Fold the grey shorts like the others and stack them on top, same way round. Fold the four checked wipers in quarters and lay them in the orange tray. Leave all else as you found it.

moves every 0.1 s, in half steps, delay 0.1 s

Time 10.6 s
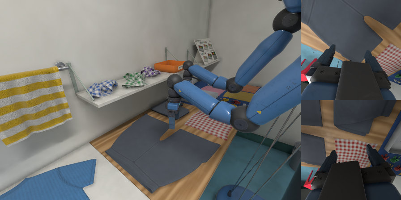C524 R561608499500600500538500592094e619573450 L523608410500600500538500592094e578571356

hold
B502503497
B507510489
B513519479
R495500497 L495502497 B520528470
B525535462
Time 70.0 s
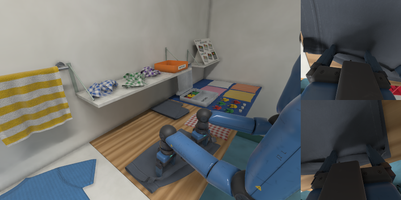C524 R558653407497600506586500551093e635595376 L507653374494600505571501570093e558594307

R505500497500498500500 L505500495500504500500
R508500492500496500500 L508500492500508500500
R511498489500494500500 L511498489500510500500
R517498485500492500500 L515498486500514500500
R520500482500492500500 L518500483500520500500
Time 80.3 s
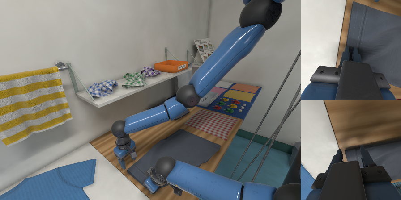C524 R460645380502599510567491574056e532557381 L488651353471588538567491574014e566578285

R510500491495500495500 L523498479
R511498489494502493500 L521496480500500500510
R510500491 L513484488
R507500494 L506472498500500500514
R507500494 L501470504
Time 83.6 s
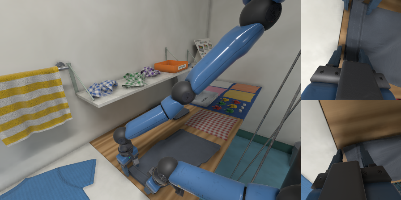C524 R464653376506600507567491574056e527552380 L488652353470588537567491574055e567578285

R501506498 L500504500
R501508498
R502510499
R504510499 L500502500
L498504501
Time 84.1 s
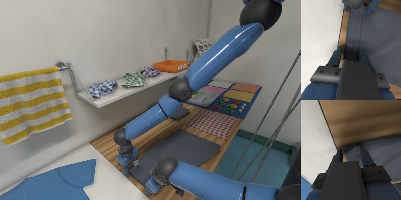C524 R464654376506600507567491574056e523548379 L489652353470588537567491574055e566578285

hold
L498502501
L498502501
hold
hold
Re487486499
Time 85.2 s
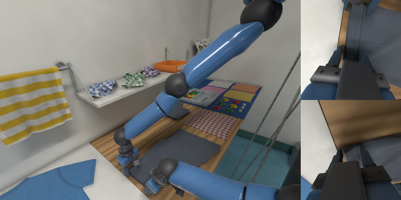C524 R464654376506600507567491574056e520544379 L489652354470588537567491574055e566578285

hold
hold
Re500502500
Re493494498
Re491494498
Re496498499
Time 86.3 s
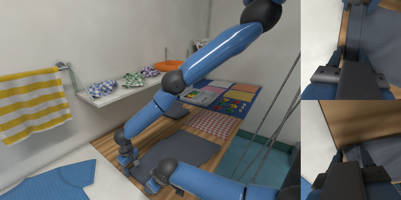C524 R464654376506600507567491574056e517540378 L489652354470588537567491574055e567579285

hold
R502512499e504510501
Re506512500
hold
hold
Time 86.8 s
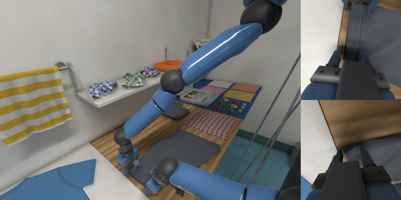C524 R464654376506600507567491574056e516539378 L489652353470588537567491574055e567580285

hold
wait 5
R500510500 L496504501
R500508500 L496506501
hold
R498506501
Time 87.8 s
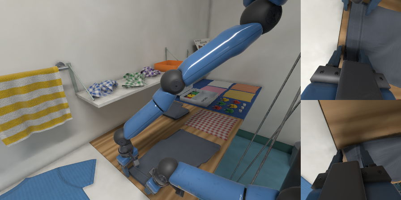C524 R464654376506600507567491574056e516539378 L489653354470588537567491574055e567580285

L498506499
hold
R500508500
R500508500500500500493 L498506501500500500495
L499506502
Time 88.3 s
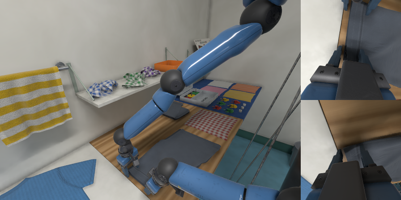C524 R464654376506600507567491574056e516540378 L489653354470588537567491574054e567580285

L501506504
hold
R502508501
hold
hold
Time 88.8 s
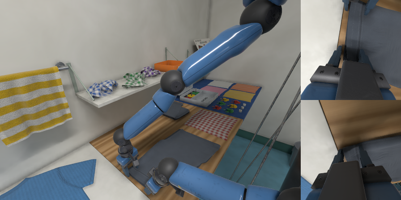C524 R464654375506600507567491574050e516540378 L489653354470588537567492574055e567580285

hold
L498506501
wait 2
R502506501 L498504501
R502498501e505500503 L498496501e498492501
R501488502e507490502 L498486501e498480501
R501484502e505486503 L498482501e498478501
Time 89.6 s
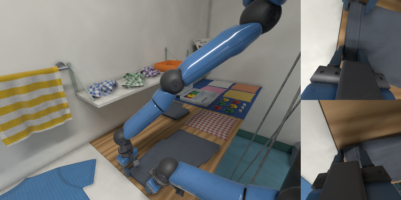C524 R464654376506600507567490574050e516539378 L489652354470588537567491574049e567579285

R502488499e502490501 L502488499e498488501
Re500498500 Le500496500
hold
hold
R498500501
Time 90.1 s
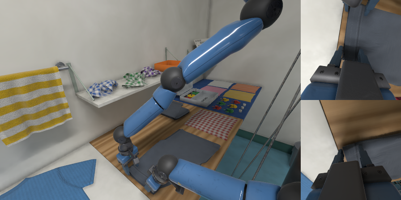C524 R464652376506600507567491574049e517537378 L489650354470588537567491574049e567576285

hold
hold
R498498501
R496496499 L500500500
R494496500
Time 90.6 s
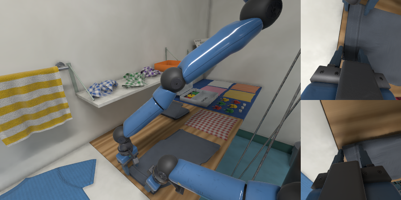C524 R463652376506600507567491574049e517538378 L489650354470588537567491574049e567576285

R492494500e521532503
R492490500e526534503
R494486500e528536503
R496484499e532538504
R500480500e534536503
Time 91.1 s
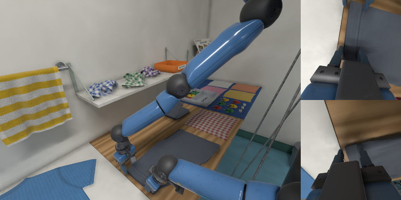C524 R461649376506600507567491574049e523545379 L488650354470588537567491574049e566576285

R504478499e534534503
R506478500
R508478500
R509478502
R509482502
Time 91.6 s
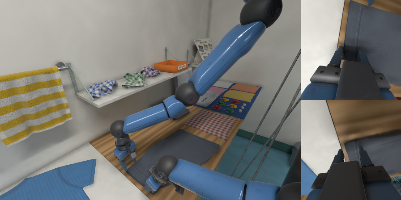C524 R462643376506600507567491574049e532555380 L489650354470588537567491574049e567576285

R508488500
R504492499
hold
R500500500
hold
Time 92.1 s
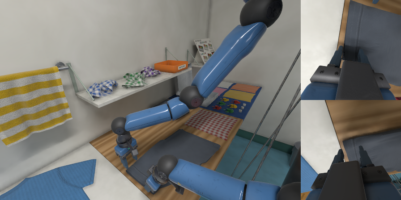C524 R464640376506600507567491574049e536558380 L489650354470588537567491574049e567576285

hold
R500502500 L500498500
R500510500e502512501 Le502510499
R500518500e502524501 L500498500e503522497
R500526500e502530501 Le505528497
R500528500e501530502 Le505530497
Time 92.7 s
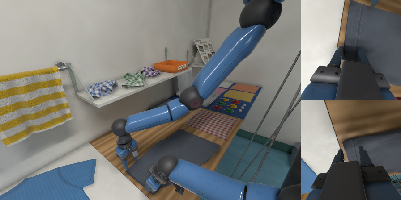C524 R464643376506600507567491574049e536560380 L489650354470588537567491574049e567579284

R500528500e502530501 L500500500e503530497
R500524500e502526501 Le501526498
R500516500e501518502
Re500506500
hold
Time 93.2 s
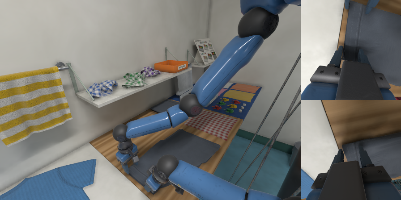C524 R464650376506600507567491574049e536567380 L488650354470588537567491574049e568586283

hold
hold
R500500500498500501503 L500500500500500500503
hold
R500502500500500500507 L500500500500500500506
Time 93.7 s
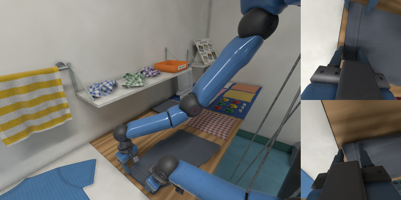C524 R464650376506600506567492574049e536567381 L488650354470588537567491574049e568586283

R501506498
R501508498 L499500498
R501508498 L499502498
R500510500 L501506498
R500510500 L502508499
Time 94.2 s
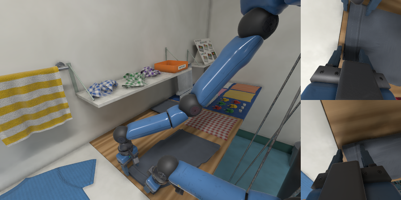C524 R464652375506600506567491574056e535567380 L488650354470588537567491574055e568586283

R500506500 L500508500
R500504500 L500506500
L500504500
hold
hold
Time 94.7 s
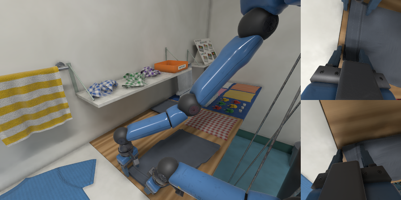C524 R464653375506600506567491574056e534566380 L488652354470588537567491574055e568586283

hold
R502504499 L500502500
R502506499
R501508498 L498502501
R501508498 L499502502
R502508499 L501502502
R504510499 L500504500
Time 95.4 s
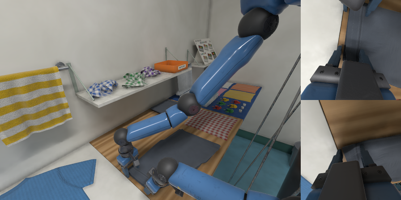C524 R464654375506600506567491574057e534565380 L488652354470588537567491574055e568586284

hold
L498504501
hold
R504510499500500500493 L498506501499500498494
R504510501 L499506502
R507508502499500498487 L501506504500500500488
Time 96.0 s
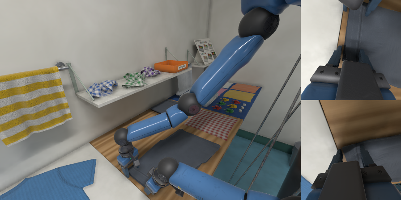C524 R464654375505600507567492574057e534566380 L488653354470588537567491574055e567586284

R507508504 L503506505
R507508504500500500481 L503504505500502500490
R507508504498500501500 L503506505
R507510502498500501490 L503506505499500498492
R507510504499500498490 L503506505
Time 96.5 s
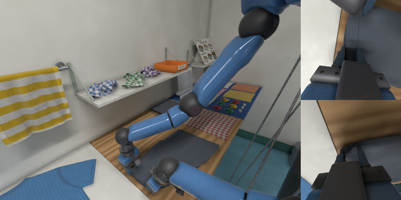C524 R465654376505600506567492574038e536567380 L489653355470588538567491574036e568586284

R505512503498500499493 L501508504498500501494
R505512503 L503508503
R505512503498500501492 L503508503498500501492
R505512505 L503508503
R508512506500500500491 L503508503499500498491
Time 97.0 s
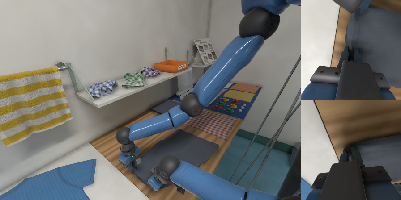C524 R466654377505600506567492574018e537568381 L490653356470588537567491574018e568586284

R508512506500500500491 L505508505
R505514505500500500496 L505510505
R506512507 L505510505
R506512507 L505510505498500499494
R506512507 L505510505
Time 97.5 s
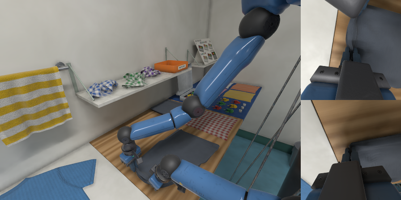C524 R467654378505600507567492574009e539569382 L491652357470588538567491574013e568586284

R506512509499500498500 L505510505499502498494
L505508503499502498494
L504508501499500498495
L502510501499500498495
L502510501499500498495
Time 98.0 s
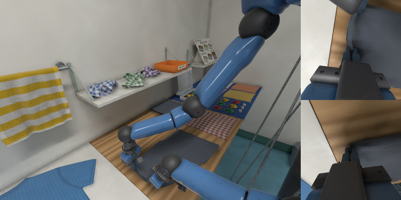C524 R467654379505600506567492574009e539570382 L492652358470588538567491574010e568586284

hold
hold
L502508499
hold
R505510505
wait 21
R505506505500500500500 L502504501
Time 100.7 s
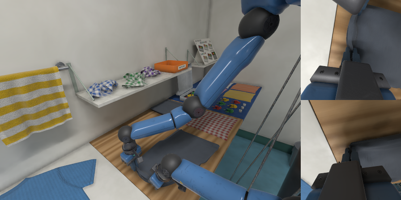C524 R467654379505600506567492574009e539570382 L492652358470588538567491574010e568586284

R505500505 L504498501498500501500
R506488507499500502500 L505486503
R506472509 L507472504501500502500
R509458510499500504500 L510458508502500506500
R509450510498500507500 L511450510502500508500
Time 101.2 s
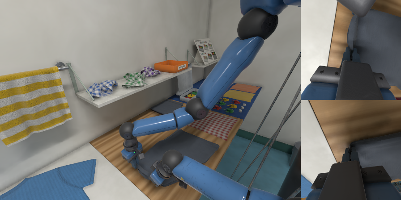C524 R468649380504600505567494574008e544573383 L493647359469587538567492574009e569586283

R514448513497500505500 L512448513502500508500
R514448515497500505500 L514448515502500508500
R515448517498500507500 L517448516502500508500
R515450519498500509500 L517448518503500510500
R518452520499500511500 L518450520503500512500
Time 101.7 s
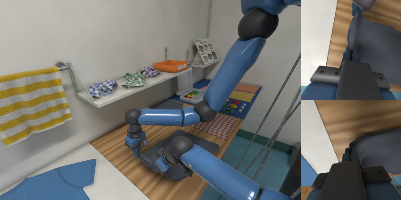C524 R472635384497600502567500574008e553578385 L496633363462584539567496574009e572586280

R521452523499500513500 L520452521503500512500
R521454525499500513500 L523452523504500514500
R523458525499502513500 L525454524504500514500
R526460526499502513500 L526458526503502512500
R524464527499500511500 L526462526505502511500
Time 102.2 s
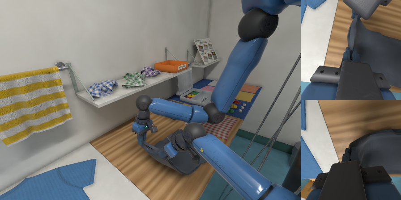C524 R478622391485599501567510573008e564582387 L503619369452577542567502574009e573586278

R521470525500500508500 L523468525505500509500
R518476520500500508500 L518474520502500508500
R512486513500500506500 L512482513502500506500
R506492509 L508490506501500504500
R503496503 L503496503
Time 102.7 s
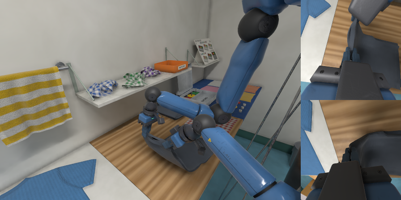C524 R483615396477597500566515573008e572584389 L508612375447572544567505574009e573586278

hold
hold
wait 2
B497497500
B494491500
B490484500
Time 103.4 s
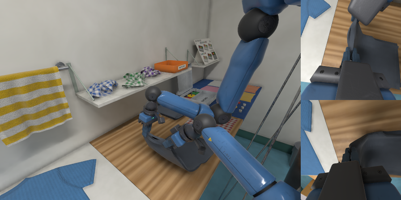C524 R484615397478597500566515573008e572584389 L508612375446572544567505574009e573586279

B486477500
B483472500
L505498505 B480467499
B478464499
R500500500501500502500 B477462500
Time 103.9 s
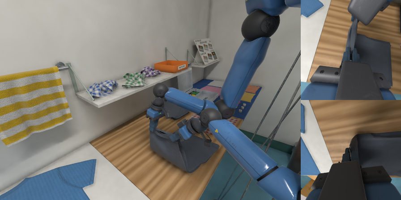C524 R496615411478597500566515573008e586584404 L520612389446572544567505574009e587586294

B476461500
B475461500
B476461500
B477462500
B479465499
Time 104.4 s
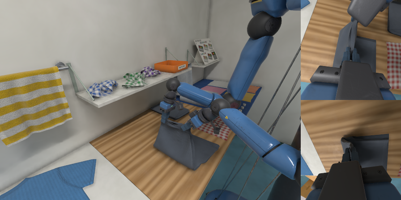C524 R512615428477597501566515573008e600584420 L536612406446572544567505574009e601586309

B481470499
B484474500
B487479500
B491485500
B495492500
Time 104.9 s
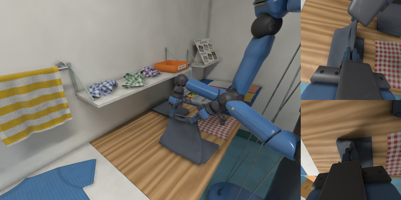C524 R525615442477597500566515573008e613584434 L549612421446572544567506574009e614586324

hold
hold
B500500500
hold
hold
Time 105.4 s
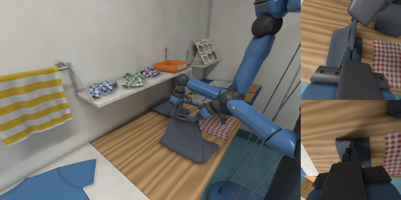C524 R526615444477597501566515573008e615584436 L550612422447572544567505574009e615586326

R502498499 L502498499 B499499499
R496498493500498500500 L496498493500498500500 B499498497
R488500485 L490500486 B498497494
R481500476500496500500 L487500481500496500500 B497496492
R480500472 L483498476500494500500 B496494489
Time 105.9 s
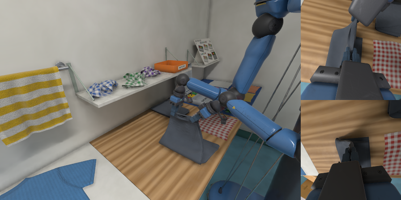C524 R526615444477597501566515573008e615584436 L551612422447572544567505574009e616586326

R479498466501494502500 L482498472500494500500 B495493487
R476498463501492502500 L481500468501494502500 B494492485
R472498458498494501500 L477498463501494502500 B494491483
R466500451498494501500 L472498458500492500500 B494490481
R463500448500492500500 L469500454498492501500 B493490480
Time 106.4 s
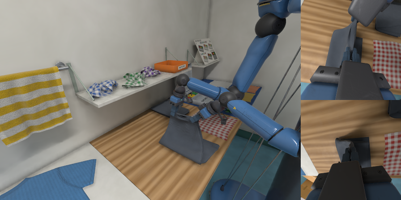C524 R526615444477597501566515573008e616582440 L551612422446572544567505574009e619586327

R461500446500490500500 L469500453498492501500 B492490479
R462498444500490500500 L470498452500490500500 B492489478
R463498441501492502500 L470498450500490500500 B492488477
R462498444501492502500 L468498451500492500500 B492489478
R461498446498490501500 L468500451501492502500 B492489478
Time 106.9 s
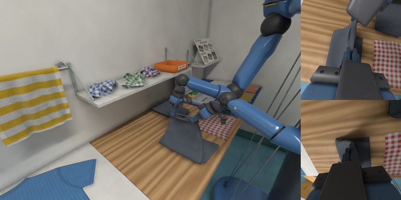C524 R526615443477597501566515573008e617579443 L551612422447572544567505574009e624585330

R461498446498490501500 L469500453501490502500 B492489478
R463500446500492500500 L469498454500490500500 B493489479
R466500451500492500500 L472498456500492500500 B493490481
R470498456501494502500 L475500461500494500500 B494491482
R473498460501494502500 L478500465498494501500 B494492484
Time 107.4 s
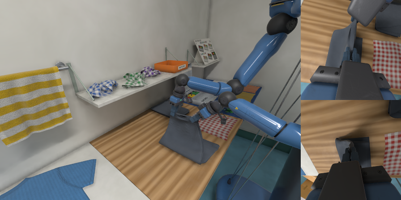C524 R526615444478597501566515574008e618574446 L550612422447572544567505574009e631584335

R476498463500494500500 L481498468498494501500 B495493486
R477498469500496500500 L483498474500494500500 B496494488
R484500478500496500500 L486500479 B497495491
R488500485 L490500484500498500500 B498497493
R493500489499498502500 L494500491500498500500 B499498496
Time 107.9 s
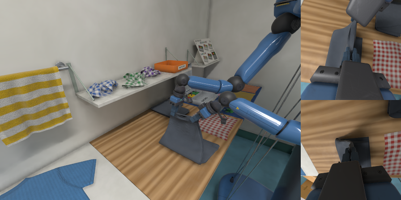C524 R526615444477597501566515573008e618570447 L551612422447572544567505574009e635584339

hold
R498500499500500500500
hold
R500498500
hold
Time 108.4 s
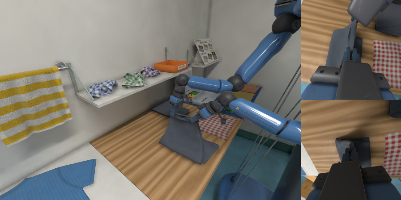C524 R526615444477597500566515573008e619570447 L550612422447572544567505574009e636584339

L502498499
hold
hold
hold
R502500501499500502500 L502500501
R505500505495500503500 L505500505498500501500
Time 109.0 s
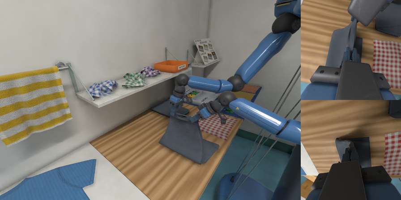C524 R526615444477597500566515573008e619570447 L551612422447572544567505574009e636584339

R511504511491500506500 L511502511497500503500
R515506517488500509500 L517506516495500503500
R518510520483500513500 L520510521493500504500
R520514521479500516500 L523514523491500506500
R520518521478498516500 L523518523491500506500
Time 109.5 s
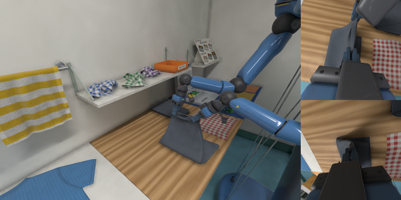C524 R530617448468594489564530571008e629576452 L554614426444573540567511574009e632584338

R520520521478498516500 L523522523491500505500
R520524521481500513500 L520528521490500503500
R520530520486500510500 L520530520492500502500
R517536518489498507500 L519534518494500502500
R515538517489498507500 L517538516494500502500
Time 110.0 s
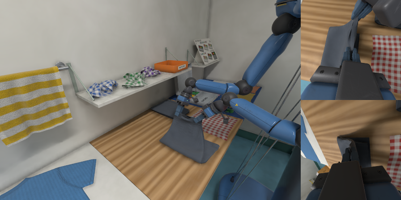C524 R535623453458587473559549565008e638580455 L560621432442574534566519573009e628585340

R512538515489500507500 L512538515494500502500
R511540511491500506500 L512540513494500502500
R511542510491498505500 L511542511496500501500
R509542510491498505500 L508542508496498501500
R508542506491498505500 L508542506494498500500
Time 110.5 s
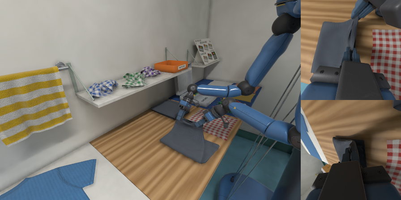C524 R538634457454581464555558560008e643581457 L563632436440574530565524572009e626586343

R505540505493498504500 L505540505494500500500
R503534505495498503500 L505534505
R503526503494498502500 L504526501498500501500
R502518501 L502518499
R500510500 L500510500498500499500
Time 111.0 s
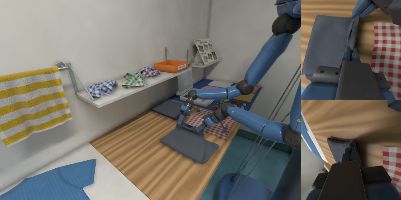C524 R540645459452577458552564557008e642581459 L565643438440575526565527571009e624586347

R499504498 L500504500
hold
hold
hold
R500502500501500498500 L500502500
R500504500507500494500 L500504500501498496500
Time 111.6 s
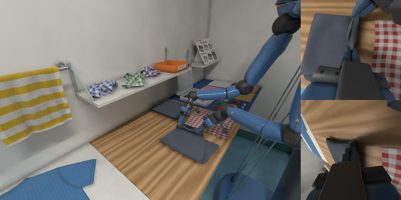C524 R540646459452577458552564557008e641581459 L565644438440576526565527571009e624586348

R498508501512500491500 L500508500502498493500
R498510501515500486500 L499510502504500491500
R500508500513500488500 L499510502504500493500
R498506501510500491518 L500508500503500495517
hold
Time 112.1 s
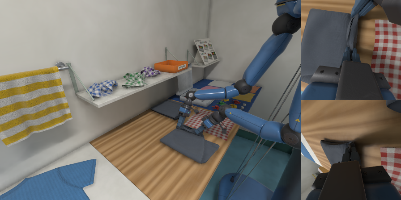C524 R539648459460585466557553563008e638580459 L564647438444578527566522572009e624586348

hold
hold
R501500502
hold
hold
